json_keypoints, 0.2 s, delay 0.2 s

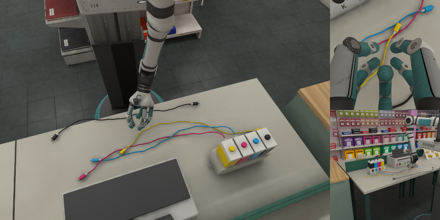R 479 39 75, 67 -32 -67, -74 -30 -60, 30, tips 0 -29 147, 27 -9 146, 11 15 147, 13 -17 93, -17 -5 146. Camera 920 45 897, -51 13 -85, 19 98 4
{"arm": {"points": [399.0, 76.6, 156.0, 497.7, 45.8, 90.2, 460.9, 31.2, 60.5], "thumb": [0.0, -28.8, 146.9], "index": [26.9, -8.6, 146.3], "middle": [10.7, 14.7, 146.8], "ring": [12.8, -16.9, 93.5], "little": [-17.2, -5.3, 146.5]}}

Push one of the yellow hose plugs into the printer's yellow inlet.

{"arm": {"points": [402.6, 48.6, 146.4, 498.1, 9.5, 80.3, 460.0, -1.8, 50.6], "thumb": [0.0, -28.3, 146.1], "index": [27.1, -8.5, 146.5], "middle": [10.3, 15.0, 146.8], "ring": [12.8, -16.9, 93.3], "little": [-17.3, -5.2, 147.0]}}
